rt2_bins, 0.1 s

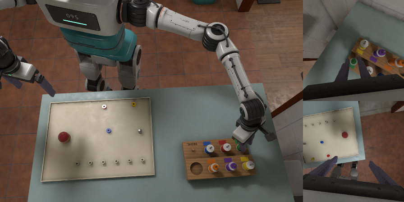R 435 -68 243, 0 0 -100, 0 -100 0, 128. L 407 778 94, 18 29 -94, 84 -55 0, 31. Base. Camera 691 455 1030, -37 -10 -92, -25 97 0

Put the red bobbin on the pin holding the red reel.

0 128 128 128 128 128 128 0 128 129 137 128 128 128 193 128 128 128
